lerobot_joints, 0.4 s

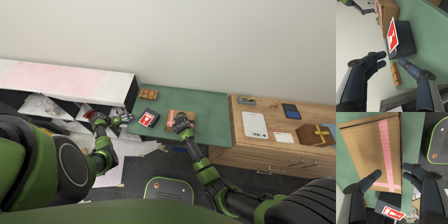R joints -32 2 87 -33 -46 -136, 531 -8 115, 21 0 -98, -98 -3 -21, 45, tips 0 -32 146, 12 31 147, -12 31 147. L joints 39 14 57 35 -75 -111, 529 336 99, 50 -81 -29, -8 29 -95, 25, tips 0 21 145, 12 -21 146, -12 -20 147. Torso joints 794. Base. Camera 100 12 984, 51 8 -86, 15 -99 0
{"right_j1.pos": -31.9, "right_j2.pos": 2.1, "right_j3.pos": 87.0, "right_j4.pos": -33.2, "right_j5.pos": -46.4, "right_j6.pos": -135.9, "right_grip.pos": 36, "right_thumb_x.pos": 0.0, "right_thumb_y.pos": -31.8, "right_thumb_z.pos": 145.6, "right_index_x.pos": 11.5, "right_index_y.pos": 30.5, "right_index_z.pos": 146.6, "right_middle_x.pos": -11.5, "right_middle_y.pos": 30.9, "right_middle_z.pos": 146.8, "left_j1.pos": 39.0, "left_j2.pos": 14.0, "left_j3.pos": 56.7, "left_j4.pos": 34.7, "left_j5.pos": -74.5, "left_j6.pos": -110.8, "left_grip.pos": 19, "left_thumb_x.pos": 0.0, "left_thumb_y.pos": 21.4, "left_thumb_z.pos": 145.1, "left_index_x.pos": 11.5, "left_index_y.pos": -20.6, "left_index_z.pos": 146.1, "left_middle_x.pos": -11.5, "left_middle_y.pos": -20.1, "left_middle_z.pos": 146.6, "t1.pos": 794.2, "forward.pos": 0.0, "left.pos": 0.0, "turn_left.pos": 0.0}

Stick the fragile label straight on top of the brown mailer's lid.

{"right_j1.pos": -31.9, "right_j2.pos": 2.2, "right_j3.pos": 86.9, "right_j4.pos": -33.3, "right_j5.pos": -46.3, "right_j6.pos": -135.9, "right_grip.pos": 36, "right_thumb_x.pos": 0.0, "right_thumb_y.pos": -32.1, "right_thumb_z.pos": 145.7, "right_index_x.pos": 11.5, "right_index_y.pos": 30.9, "right_index_z.pos": 146.7, "right_middle_x.pos": -11.5, "right_middle_y.pos": 31.3, "right_middle_z.pos": 146.8, "left_j1.pos": 40.3, "left_j2.pos": 11.1, "left_j3.pos": 54.0, "left_j4.pos": 36.1, "left_j5.pos": -83.4, "left_j6.pos": -107.7, "left_grip.pos": 20, "left_thumb_x.pos": 0.0, "left_thumb_y.pos": 21.4, "left_thumb_z.pos": 145.1, "left_index_x.pos": 11.5, "left_index_y.pos": -20.8, "left_index_z.pos": 146.1, "left_middle_x.pos": -11.5, "left_middle_y.pos": -20.3, "left_middle_z.pos": 146.5, "t1.pos": 794.3, "forward.pos": -0.1, "left.pos": 0.0, "turn_left.pos": 0.0}
